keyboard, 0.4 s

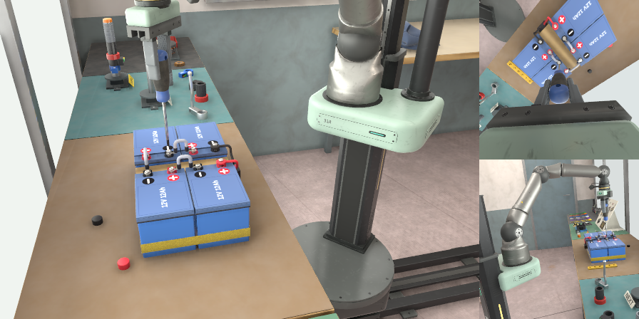R -155 251 787, 0 100 0, -38 0 -93, 31. Camera 1312, 0 50 87, 100 1 0

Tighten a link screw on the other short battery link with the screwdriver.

> f6 x30
